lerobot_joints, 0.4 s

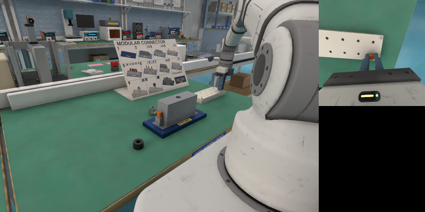R joints 54 71 46 0 63 -65, 492 -599 39, 0 0 -100, 18 -98 0, 15. Torso joints 529. Base. Camera 26 275 346, 67 -61 -42, -66 -75 4
{"j1.pos": 54.2, "j2.pos": 70.6, "j3.pos": 46.3, "j4.pos": 0.0, "j5.pos": 62.8, "j6.pos": -64.7, "grip.pos": 13, "t1.pos": 528.5, "forward.pos": 0.0, "left.pos": 0.0, "turn_left.pos": 0.0}

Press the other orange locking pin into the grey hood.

{"j1.pos": 54.2, "j2.pos": 69.9, "j3.pos": 46.5, "j4.pos": 0.0, "j5.pos": 63.4, "j6.pos": -64.7, "grip.pos": 0, "t1.pos": 528.6, "forward.pos": -0.1, "left.pos": 0.0, "turn_left.pos": 0.0}
